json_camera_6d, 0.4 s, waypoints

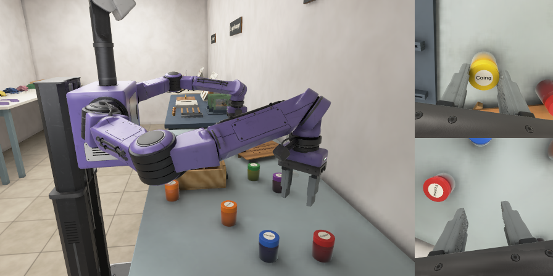R 218 138 650, 0 95 31, -77 -20 60, 51. L 150 -41 1396, 1 95 30, 100 -4 9, 42. Base. Camera 434, -1 -95 -30
{"right": {"position": [0.218, 0.138, 0.650], "rotation": [-0.632, 0.238, -0.737, -0.775, -0.196, 0.601], "gripper": 0.051}, "left": {"position": [0.150, -0.041, 1.396], "rotation": [-0.096, -0.300, 0.949, 0.995, -0.038, 0.088], "gripper": 0.042}, "base": [0.000, 0.000, 0.000]}

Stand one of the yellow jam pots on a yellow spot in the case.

{"right": {"position": [0.255, 0.169, 0.581], "rotation": [-0.633, 0.237, -0.737, -0.774, -0.187, 0.605], "gripper": 0.051}, "left": {"position": [0.150, -0.040, 1.396], "rotation": [-0.097, -0.301, 0.949, 0.995, -0.039, 0.089], "gripper": 0.041}, "base": [0.000, 0.000, -0.001]}
